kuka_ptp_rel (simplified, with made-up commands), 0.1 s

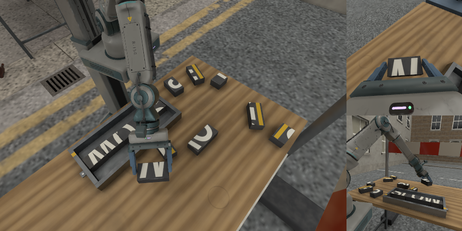R joints 25 40 -20 97 -59 3 80, 560 -474 134, 38 -59 -71, -85 -53 -1, 97. Torso joints 543. Base. Camera 715 -597 698, -28 48 -83, 88 48 -2

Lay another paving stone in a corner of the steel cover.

PTP_REL {A1 2.20, A2 -0.71, A3 -1.00, A4 1.69, A5 -4.75, A6 -5.53, A7 -0.12}
GRIP(85.1)
